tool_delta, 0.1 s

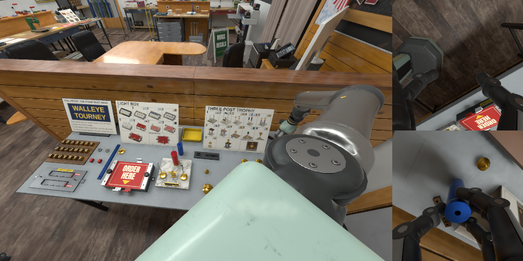R 554 679 533, 1 100 0, -81 1 -59, 30, tips 0 -24 144, 23 6 146, 0 24 146, -23 1 145. L -559 557 -62, 0 100 0, -66 0 75, 56, tips 0 37 145, 23 -95 136, 0 -36 147, -23 -95 136. Base. Camera 782, 0 75 66, 100 0 0

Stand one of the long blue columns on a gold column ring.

R501500492500500500485t500508498i500497499m500493499r500498499 L500500500500500500501t500500500i500496496m500501500r500496496 B500500500
